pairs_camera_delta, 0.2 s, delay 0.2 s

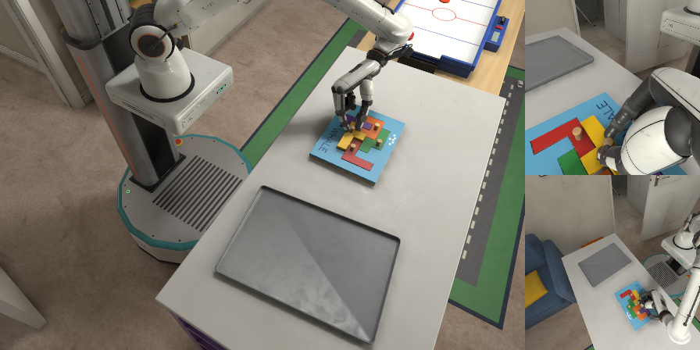R 274 -152 1083, 8 94 33, -99 11 -7, 2, tips 21 50 177, 22 82 179, 9 64 89, -14 61 79, -31 60 72. Base. Camera 856, 0 -58 -82

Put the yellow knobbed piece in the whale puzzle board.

position x=+1 y=-1 z=+4 rotation rx=-0.3 ry=+1.1 rz=+0.3 grip=-2 thumb thumb_x=+1 thumb_y=+9 thumb_z=-3 index index_x=+2 index_y=-9 index_z=-3 middle middle_x=+0 middle_y=+0 middle_z=+0 ring ring_x=+0 ring_y=+0 ring_z=+0 little little_x=+1 little_y=+0 little_z=+0 | base forward=+0 left=+0 turn_left=+0.0
